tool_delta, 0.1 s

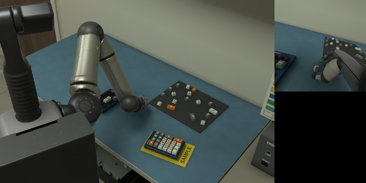R -4 958 1104, -32 82 48, 83 1 55, 9, tips 14 24 90, 14 54 92, 5 37 62, -8 34 56. Base. Camera 1787, 1 62 78, 100 -1 0

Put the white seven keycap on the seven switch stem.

R494500495500477500499t500500500i500499499m500500500r500500500 B500500500
